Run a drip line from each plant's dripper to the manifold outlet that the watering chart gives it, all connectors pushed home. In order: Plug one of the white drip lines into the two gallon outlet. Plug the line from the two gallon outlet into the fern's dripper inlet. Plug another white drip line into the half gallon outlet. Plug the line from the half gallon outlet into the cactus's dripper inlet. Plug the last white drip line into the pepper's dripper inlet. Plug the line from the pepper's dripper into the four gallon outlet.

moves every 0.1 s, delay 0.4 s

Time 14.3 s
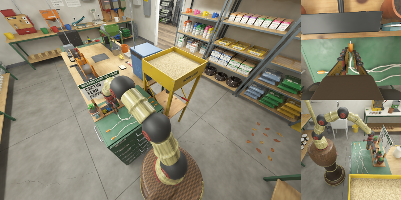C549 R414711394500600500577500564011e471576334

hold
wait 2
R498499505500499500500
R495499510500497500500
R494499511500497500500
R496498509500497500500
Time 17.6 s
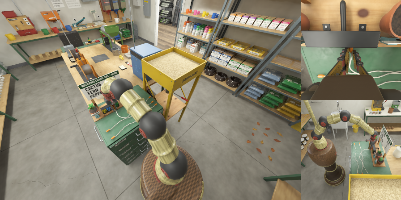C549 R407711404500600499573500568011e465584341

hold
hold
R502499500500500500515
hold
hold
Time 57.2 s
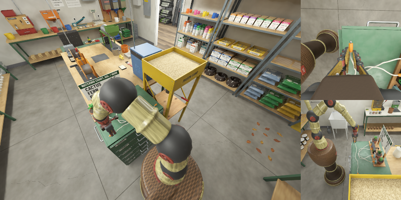C549 R420703337499600500433499574011e478555303

R488498510500519501500
R488497510500519501500
R487497511501519501500
R487498512501518500500
R487499512500518500500
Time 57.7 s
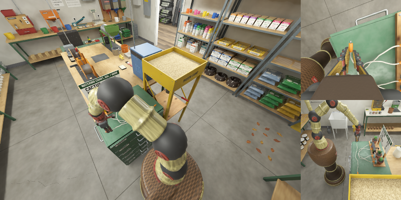C549 R413702343501600500461500592011e476556305

R487499511500519500500
R487498511500519501500
R487498511501519501500
R487498511501519500500
R487498510500518500500
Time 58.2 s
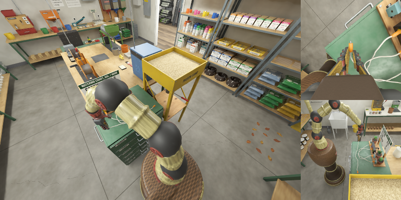C549 R405702349500600500494500600011e471560308

R487498510500518500500
R487498511500519501500
R487498511500519501500
R487498511501519501500
R487498511501519500500
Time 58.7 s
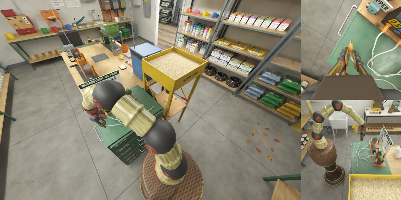C549 R397702354500600500528500596011e466564311

R486498511500519500500
R487500511500518500500
R486508513500516501500
R485517515501514501500
R489522513
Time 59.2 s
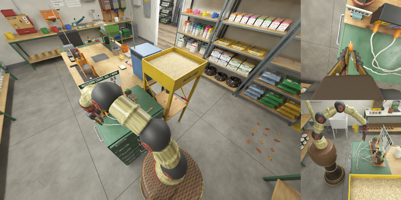C549 R389701360500600500560500580011e462569314

R493520509500503501500
R498510504500501501500
R501501501
hold
hold
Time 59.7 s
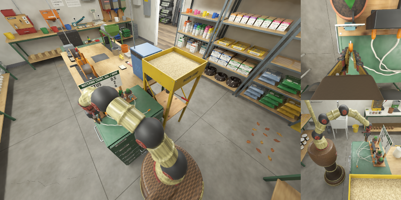C549 R382709367500600500576500565011e456578319

hold
R497499506500499500500
R493499510500498500500
R493499511500497500500
R494498509
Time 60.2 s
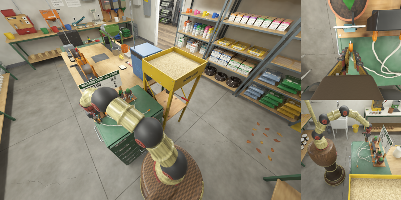C549 R381711367500600500577500564011e454580321

R497498506
R498496504
R499497503
R498496504501500501500
R498496505
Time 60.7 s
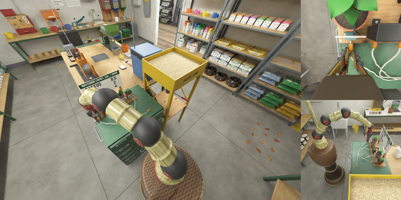C549 R378712372500600500575500567011e453584322

R497496506
R496496506501500502500
R495496507
R494496508502500502500
R493495509
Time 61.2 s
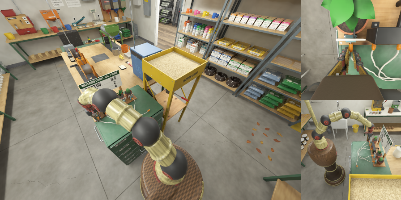C549 R377711374500600500575500567011e452586324

R492495509
R493494508503500503500
hold
hold
R497495505501499502500
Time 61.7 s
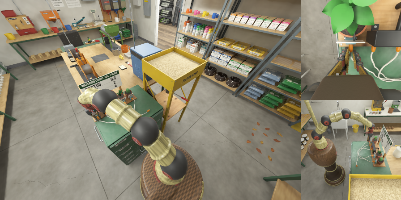C549 R375711375500600500575500567011e450588326

R500497501501500501500
R502498499500500501500
R503499498500500500500
R504499498
hold
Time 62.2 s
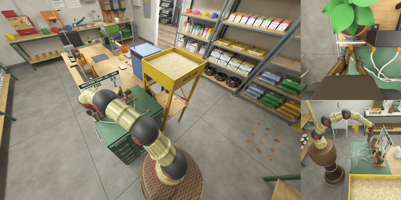C549 R375711376500600500574500567011e449588326

hold
R503499499500500500515
R502498499
hold
R503497499500500500523
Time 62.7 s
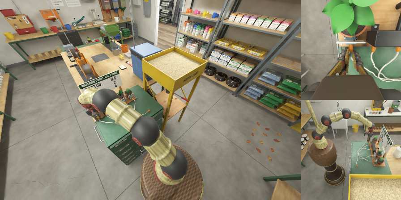C549 R376711374500600500574500567011e452586324

R506488497500501500500
R512479496500503500500
R525476499500507501500
R539481504500513500500
R547488509500517500500
R548495512500518500500
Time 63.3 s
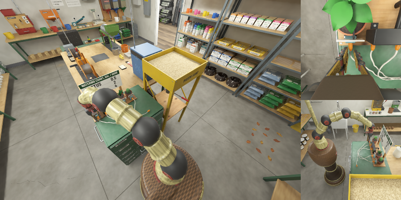C549 R378709373500600500575500566023e453585323

R548498512500518499500
R547499512500519499500
R547498512500519499500
R549498511500518499500
R549497511500518500500
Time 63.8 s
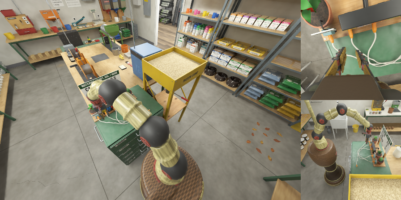C549 R397703377499600500589501545034e464572323

R549498511500519500500
R548498512500519500500
R548498512500518499500
R548499512500518499500
R548499512500518499500
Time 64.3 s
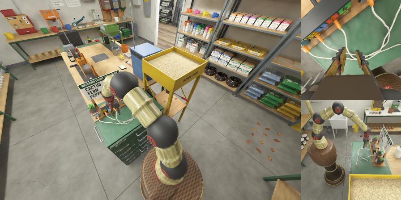C549 R422703383499600500599501512034e477565325

R548498512500519499500
R548498512500519499500
R548499511500518499500
R548498511500518500500
R548498511500519500500
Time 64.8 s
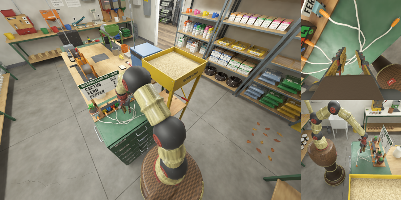C549 R446703390500600500598500479034e489560328

R547498512501519499500
R546498511501518499500
R544498510500517499500
R536499508500514499500
R527499506500510499500
